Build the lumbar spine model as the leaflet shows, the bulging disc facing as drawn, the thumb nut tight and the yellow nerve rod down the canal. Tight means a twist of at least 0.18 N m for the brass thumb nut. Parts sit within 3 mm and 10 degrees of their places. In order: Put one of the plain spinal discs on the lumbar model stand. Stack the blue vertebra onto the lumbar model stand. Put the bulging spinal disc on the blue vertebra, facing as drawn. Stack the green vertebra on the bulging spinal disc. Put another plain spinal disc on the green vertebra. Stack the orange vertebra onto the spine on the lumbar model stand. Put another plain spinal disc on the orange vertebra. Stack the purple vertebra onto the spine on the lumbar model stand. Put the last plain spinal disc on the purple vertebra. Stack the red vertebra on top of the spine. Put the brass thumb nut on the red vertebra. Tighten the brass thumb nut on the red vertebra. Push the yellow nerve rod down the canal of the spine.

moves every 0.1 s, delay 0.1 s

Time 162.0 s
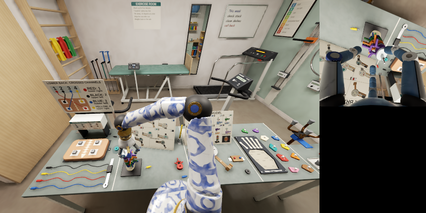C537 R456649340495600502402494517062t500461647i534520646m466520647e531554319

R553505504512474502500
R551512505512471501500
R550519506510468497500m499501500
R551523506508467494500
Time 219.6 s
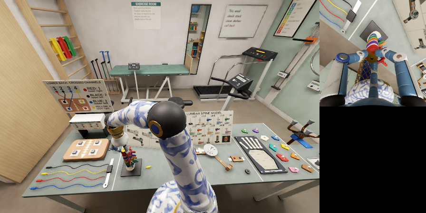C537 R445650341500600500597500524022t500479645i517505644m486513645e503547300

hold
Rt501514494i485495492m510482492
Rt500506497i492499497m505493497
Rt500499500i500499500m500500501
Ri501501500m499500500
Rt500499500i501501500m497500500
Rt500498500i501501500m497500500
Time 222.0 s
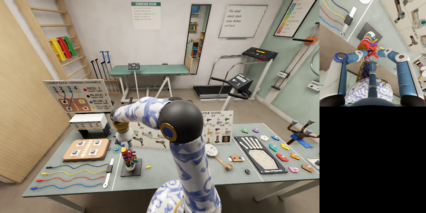C537 R456640347493599511597505523030t500476646i519511645m480511645e516539289

R555493528513497505500m498501501
R555495528511498502500
R554496528508498500500
R554497529506498497500
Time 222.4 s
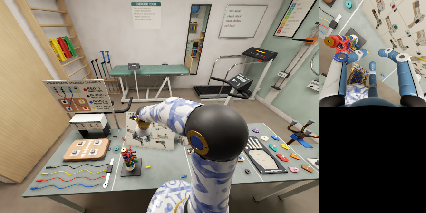C537 R479637359486595527596507528033t500475646i521512646m479512646e525536281

R554499529504498495500
R553500529503498494500
R553501529502498494500
R554503529499498494500
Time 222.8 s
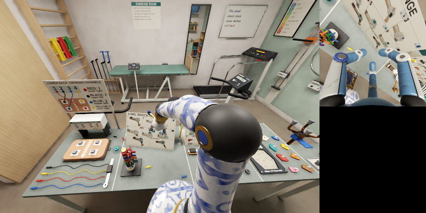C537 R502637371490594532595500531034t500475646i521513646m479512646e528536284

R554505529496498494500
R553509530492498494500
R552512530489497495500
R551515530487497496500e517522549
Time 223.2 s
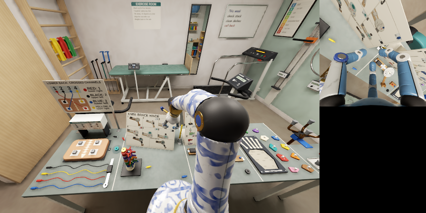C537 R525640383496597523594495535034t500475646i521513646m479512646e532541299

R550516529486498497500
R542514524487498498500
R531511518490498498500
R519506510494499498500
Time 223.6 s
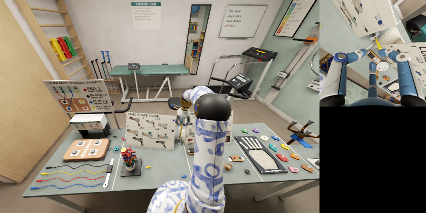C537 R544646393499600503592500539034t500475646i521513646m479512646e538552317

R508502504
hold
hold
hold
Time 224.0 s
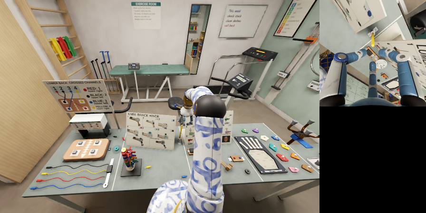C537 R547647395500600500592500539034t500475646i521513646m479512646e539554319

hold
hold
R499499501
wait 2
R500500500
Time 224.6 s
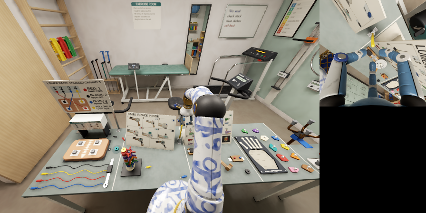C537 R547647395500600500592500539034t500475646i521513646m479512646e539554319

Rt500501500
R498506501i499499500m501499500
R496514503t500506498i493496497m507496497
R495519504t500501500i499499500m501499500
R496520504t500504498i495497498m505497498
